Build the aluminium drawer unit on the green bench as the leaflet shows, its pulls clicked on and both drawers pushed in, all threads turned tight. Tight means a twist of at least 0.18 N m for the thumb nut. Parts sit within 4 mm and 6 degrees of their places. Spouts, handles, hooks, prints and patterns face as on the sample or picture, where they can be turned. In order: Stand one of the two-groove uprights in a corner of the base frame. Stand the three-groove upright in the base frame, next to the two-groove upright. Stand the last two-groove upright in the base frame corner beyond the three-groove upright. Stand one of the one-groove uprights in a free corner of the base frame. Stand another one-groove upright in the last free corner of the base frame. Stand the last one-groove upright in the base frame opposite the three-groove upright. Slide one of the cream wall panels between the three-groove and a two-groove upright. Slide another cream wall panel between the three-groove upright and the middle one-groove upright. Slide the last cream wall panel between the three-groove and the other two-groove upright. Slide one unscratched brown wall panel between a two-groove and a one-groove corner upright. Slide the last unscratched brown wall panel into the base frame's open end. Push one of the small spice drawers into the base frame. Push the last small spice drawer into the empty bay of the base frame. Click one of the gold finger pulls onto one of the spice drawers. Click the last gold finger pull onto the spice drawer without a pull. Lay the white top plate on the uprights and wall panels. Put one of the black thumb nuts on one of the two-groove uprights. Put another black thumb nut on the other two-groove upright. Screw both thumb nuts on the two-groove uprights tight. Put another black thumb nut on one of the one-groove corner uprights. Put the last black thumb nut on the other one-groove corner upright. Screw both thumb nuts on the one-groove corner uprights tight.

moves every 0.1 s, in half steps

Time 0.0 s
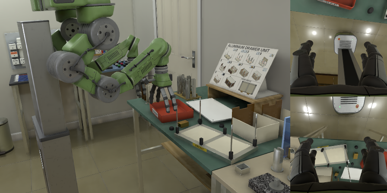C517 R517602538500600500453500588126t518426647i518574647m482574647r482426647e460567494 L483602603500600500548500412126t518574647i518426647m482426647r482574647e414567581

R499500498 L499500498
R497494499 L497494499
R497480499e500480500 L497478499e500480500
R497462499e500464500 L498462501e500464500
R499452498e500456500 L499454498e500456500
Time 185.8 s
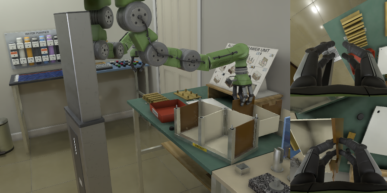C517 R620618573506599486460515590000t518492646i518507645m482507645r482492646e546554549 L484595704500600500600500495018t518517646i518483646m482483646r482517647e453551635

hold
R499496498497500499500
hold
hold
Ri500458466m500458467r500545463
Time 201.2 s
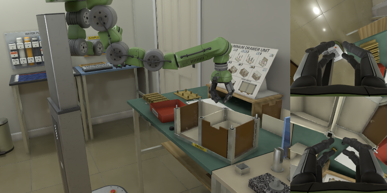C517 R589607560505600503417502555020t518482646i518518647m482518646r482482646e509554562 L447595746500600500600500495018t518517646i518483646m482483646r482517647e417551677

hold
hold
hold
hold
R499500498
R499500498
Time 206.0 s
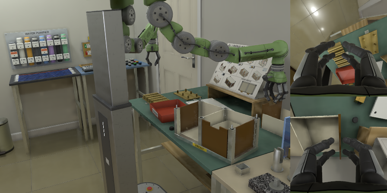C517 R662617580500600500456500590020t518482646i518518647m482518646r482482646e585550575 L510595750500600500600500495018t518517646i518483646m482483646r482517647e480551681

R494500499
R490502500499498498500
R487504499
R487506502
R490512500
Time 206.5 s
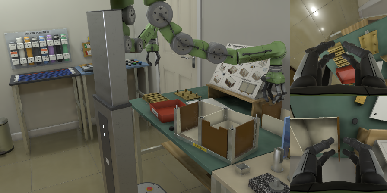C517 R660619581501600500455501589020t518482646i518518647m482518646r482482646e583552575 L511595750500600500600500495018t518517646i518483646m482483646r482517647e480551681

R492520498
R494526499
R497530499
R498528501
R497522499t500502500i500497499m500498500r500502500
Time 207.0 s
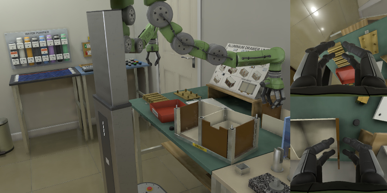C517 R660626581500600500455500589020t518482646i518518647m482518646r482482646e583554575 L511595750500600500600500495018t518517646i518483646m482483646r482517647e480551681

R497512499t500504500i500494499m500496500r500504500
R499506498t500504500i500495500
Rt500504500i500496500m500496500r500504500
R497502499t500504500i500496500m500496500r500504500
Rt500504500i500495500m500496500r500504500
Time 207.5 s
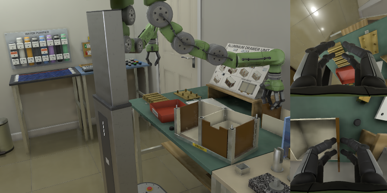C517 R660628581500600500455501589007t518489646i518511646m482512646r482488646e583554575 L511595750500600500600500495018t518517646i518483646m482483646r482517647e480551681

R497500499t500504500m500496500r500504500
R497500499t500504500i500496500m500496500r500504500
Rt500499500i500500499m500496500r500504500
Rt500506498i500491497m500492497r500508497
Rt500519490i500473485m500474485r500526485
R497498499t500531480i500459470m500460470r500541469
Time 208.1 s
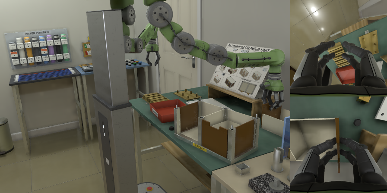C517 R660628581500600500455501589000t518492646i518508646m482508646r482492646e583554575 L511595750500600500600500495018t518517646i518483646m482483646r482517647e480551681

R497494499t500533476i500456463m500457464r500544463
R497490499496498498500t500532477i500456464m500457465r500543465
R497484499491500494500
R496476501484500491500t500531478m500458466
R495468503482500491500
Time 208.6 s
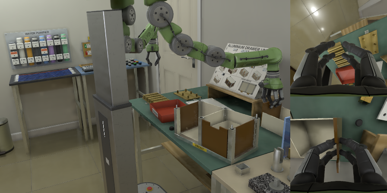C517 R660625580504600492455509589000t518492645i518507645m482507645r482492645e581556576 L511595750500600500600500495018t518517646i518483646m482483646r482517647e480551681

R496462505484500491500
R497458502489500495500i500458467m500459468
R498464501493500497500
R497476499
R499488498
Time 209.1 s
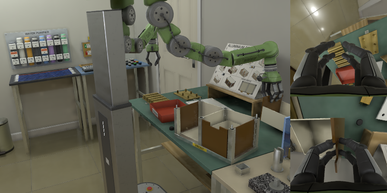C517 R660618581507599486455516588000t518492646i518507645m482507644r482492646e578556578 L511595750500600500600500495018t518517646i518483646m482483646r482517647e480551681

hold
hold
Rt500533477r500544463
R494494499499498498500
R492486496500490500500
R488474489501480502500
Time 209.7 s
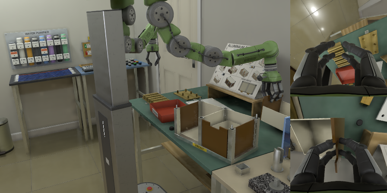C517 R659618581507599486454516588000t518492646i518507645m482507644r482492646e578557578 L511595750500600500600500495018t518517646i518483646m482483646r482517647e480551681

R479454480502460503500
R469438472502442506500
R462420465503426505500
R459410460506414506500
R456406457505408504500
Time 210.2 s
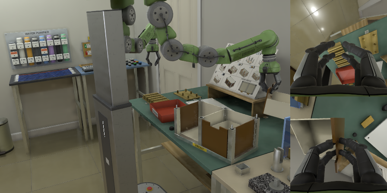C517 R653604575508599494419510558000t518492646i518507645m482507644r482492646e571555573 L511595750500600500600500495018t518517646i518483646m482483646r482517647e480551681

R455404458504408502500
R456404460504408499500
R456406460506408498500
R456414460505406497500
R455426458506408494500
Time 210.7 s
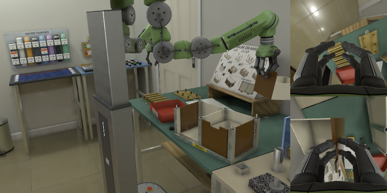C517 R641579564508599507404510472000t518492646i518507645m482507644r482492646e564542566 L511595750500600500600500495018t518517646i518483646m482483646r482517647e480551681

R456452457506408491500i500459468m500460469
R456476457508408490500e473486475
R459504460507414488500
R465520466505424487500
R470524474505442489500
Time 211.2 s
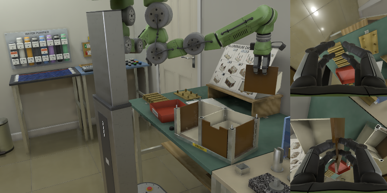C517 R631575554508598518452520415000t518492646i518507645m482507644r482492646e556538560 L511595750500600500600500495018t518517646i518483646m482483646r482517647e480551681

R479520483504462492500
R487510492504480495500
R493502497503492498500
hold
Rt500533476i500459469m500460470r500544462
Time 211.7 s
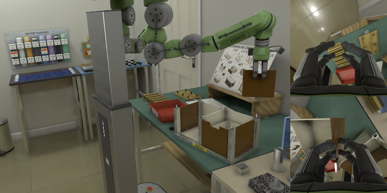C517 R629578552507597522469523408000t518492646i518507645m482507644r482492646e553539559 L511595750500600500600500495018t518517646i518483646m482483646r482517647e480551681

hold
hold
hold
R497496499503500498500 B498501498
Re508514497 B492505492
Re511516498 B482511484
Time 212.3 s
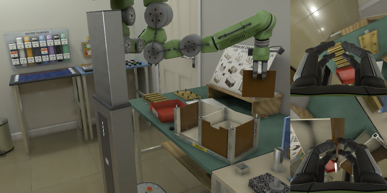C517 R628579550508597522468523408000t518492646i518507645m482507645r482492646e551540558 L511595749499600500600501494018t518517646i518483646m482483646r482517647e480551681

B472517476
Re509508499 B463523468
Re511508498 B456528461
Re513508498 B450532455
Re513506498 B445535451
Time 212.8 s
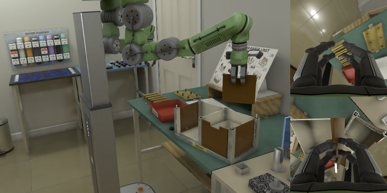C517 R596578534511597521458524413000t518492646i518507645m482507645r482492646e522541551 L505595746500600501598500482018t518517646i518483646m482483646r482517647e466551682

Ri500459470m500460471r500545461e512506497 B442537448
Re511506498 B441538447
Re508506497 B442538447
B444537449
B447535452
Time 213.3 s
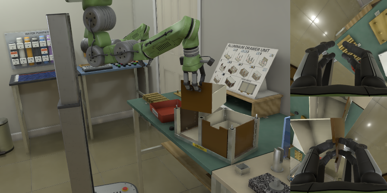C517 R546578516514597519442524422000t518492646i518507645m482507645r482492646e477541547 L496595742500600501593500464018t518517646i518483646m482483646r482517647e446551686

Re506506498 B451532456
B457527462
B465522469
B475516477
B484510485
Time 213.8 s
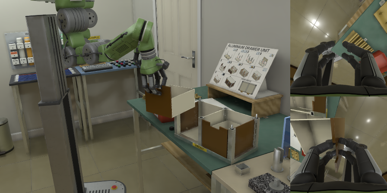C517 R509578511517597517433524430000t518492646i518507645m482507645r482492646e446541550 L488595741500600500588500452018t518517646i518483646m482483646r482517647e432551692

hold
hold
hold
hold
hold
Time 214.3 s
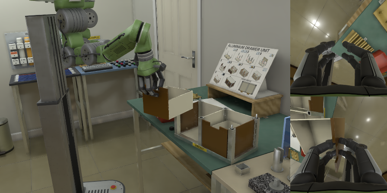C517 R508579510516597517432523431000t518492646i518507645m482507645r482492646e443541550 L489595740500600500587501451018t518517646i518483646m482483646r482517647e432551692

hold
Ri500460471r500545460
hold
hold
hold
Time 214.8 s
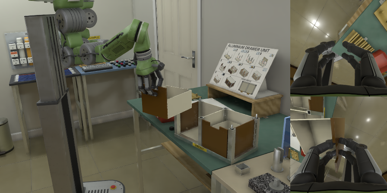C517 R507578510517597517432524431000t518492646i518507645m482507645r482492646e443541550 L488595740500600500587500451018t518517646i518483646m482483646r482517647e431551692

hold
R497510499
R496526501
R497556502
R500582500
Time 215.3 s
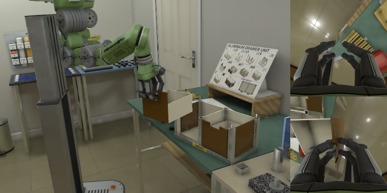C517 R508585510517597517432524431000t518492646i518507645m482507645r482492646e443545550 L489595740500600500587500451018t518517646i518483646m482483646r482517647e431551692

R503608501t500534475m500461472r500545459
R504622499
R503616501
R500598500
R500568500501500497500
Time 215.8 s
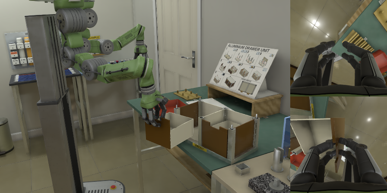C517 R509614510516597517432524431000t518492646i518507645m482507645r482492646e442560551 L489595740500600500587500451018t518517646i518483646m482483646r482517647e431551692

R497542499
R497516499e500520500 Le501498502
hold
hold
hold
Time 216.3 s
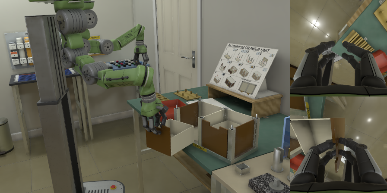C517 R509620510517597517432524431000t518492646i518507645m482507645r482492646e442564552 L489595740500600500587500451018t518517646i518483646m482483646r482517647e431551692

hold
R501502504
R506508508502502499500
R512508511
R516504513
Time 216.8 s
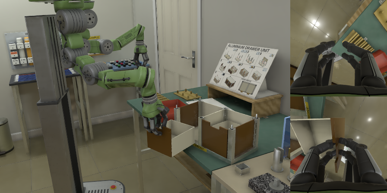C517 R511621511517597517431524431000t518492646i518507645m482507645r482492646e442564552 L489595740500600500587500451018t518517646i518483646m482483646r482517647e431551692

R519500514i500460472m500461473r500545458
R518498512
R518496505
R514496500
R508496504501504497500
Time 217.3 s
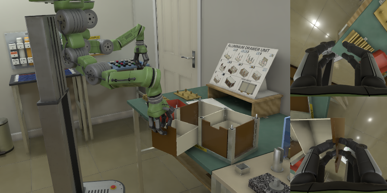C517 R515622513517597517431524431000t518492646i518507645m482507645r482492646e445564551 L489595740500600500587500451018t518517646i518483646m482483646r482517647e431551692

R502494513501510497500
R497496521502514499500
R495496525502514499500
R492498532501516497500
R489498534501516497500
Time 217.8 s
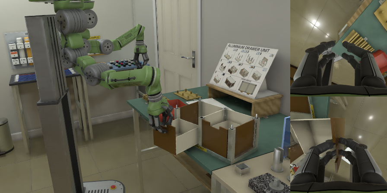C517 R516622518519597515424524439000t518492646i518507645m482507645r482492646e442566555 L489595740500600500587500451018t518517646i518483646m482483646r482517647e431551692

R491496523502510499500
R496494508502504499500
hold
hold
R503498505
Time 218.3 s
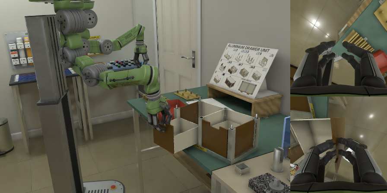C517 R515622521519597514421524443000t518492646i518507645m482507645r482492646e441567557 L489595740500600500587500451018t518517646i518483646m482483646r482517647e431551692

R513498513
R527496523
R539494529
R550496539
R556498544t500534474i500461473r500545457
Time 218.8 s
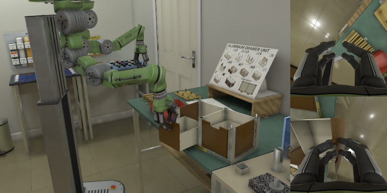C517 R523622527519597514421524443000t518492646i518507645m482507645r482492646e445567558 L489595740500600500587500451018t518517646i518483646m482483646r482517647e431551692

R560496546
R559496545
R554496541
R547496538
R538496532
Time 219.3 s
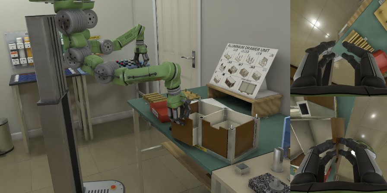C517 R539623538519597514421523443000t518492646i518507645m482507645r482492646e455565559 L489595740500600500587500451018t518517646i518483646m482483646r482517647e431551692

R531496525
R521498517
R515498512
R507500507
hold
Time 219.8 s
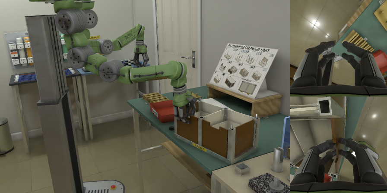C517 R545623542519597514421524443000t518492646i518507645m482507645r482492646e460564560 L489595740500600500587500451018t518517646i518483646m482483646r482517647e431551692

hold
hold
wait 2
R498498501500500500500t500527482i500469482m500469482r500538470
R498496501t500510495i500488495m500488495r500515492
Rt500499500i500500501m500500501r500499500
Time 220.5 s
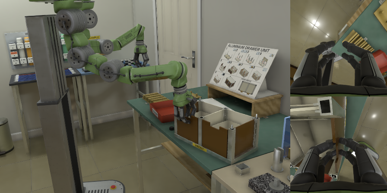C517 R545623543519597514421523443000t518492646i518507645m482507645r482492646e460563560 L489595740500600500587500451018t518517646i518483646m482483646r482517647e431551692

R497492499t500499500i500501500m500501500
R497482499t500499500i500502500m500502500r500500499
R497468499t500499499i500502499m500502499r500500499
R497448499t500495499i500505499m500505499r500495499
R497434502500502500500t500494500i500508500m500508500r500492500
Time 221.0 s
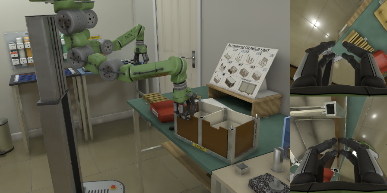C517 R545617543519597514421524443007t518488646i518511645m482511645r482488646e460562560 L489595740500600500587500451018t518517646i518483646m482483646r482517647e431551692

R498432511502512503500i500507501m500507501r500494501
R500438524504524507500t500496501i500505501m500505501r500496501
R500454546505542511500t500492501i500508501m500508501r500492501
R501468562506560515500t500488500i500512500m500512500r500488500
R500480579505576518500i500510500m500510500
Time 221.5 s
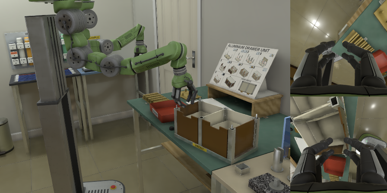C517 R545604551516598512407519469031t518476647i518523646m482523646r482477647e461558563 L489595740500600500587500451018t518517646i518483646m482483646r482517647e431551692

R501486587505584518500m500506500
R501498591505588518500t500498500
R501506591502592518500
R501516591501592516500
R500522589500590514500
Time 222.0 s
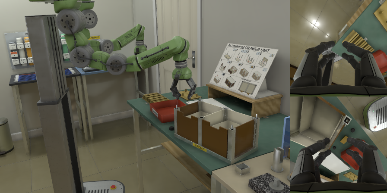C517 R546604574507600505411504545042t518471646i518529646m482529646r482471646e466559574 L489595740500600500587500451018t518517646i518483646m482483646r482517647e431551692

R500536582499584513500
R500546572497574509500
R500564553497556507500e512510525
R499576534498538504500
R496588515501520502500
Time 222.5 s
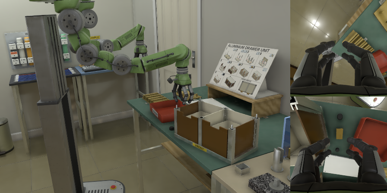C517 R546618591500600500450500587042t518471646i518529646m482529646r482471646e469562582 L489595741500600500587500451018t518517646i518483646m482483646r482517647e431551692

R498590504502508499500
R498586497
R498574497
R498554497
R498534497
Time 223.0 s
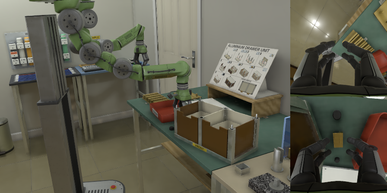C517 R546638591499600500453500588043t518471646i518529646m482529646r482471646e470566582 L489595740500600500587500451018t518517646i518483646m482483646r482517647e431551692

R499514498
hold
hold
hold
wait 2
R498498497
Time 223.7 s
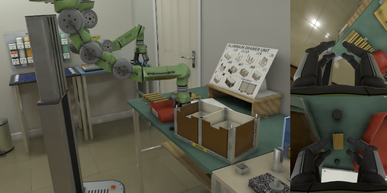C517 R546640591500600500453500588043t518471646i518529646m482529646r482471646e470567582 L489595740500600500587500451018t518517646i518483646m482483646r482517647e431551692

hold
hold
hold
R497504499
R496510498
R496518498
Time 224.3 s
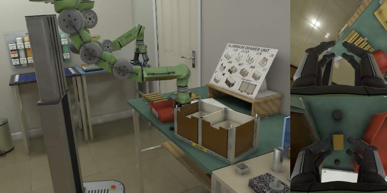C517 R546641591500600500453500588043t518471646i518529646m482529646r482471646e470567582 L489595740500600500587500451018t518517646i518483646m482483646r482517647e431551692

R496522498
R496526498500502500500
R497522499
R497516499
R497510499t500502500i500498500m500498500r500502500
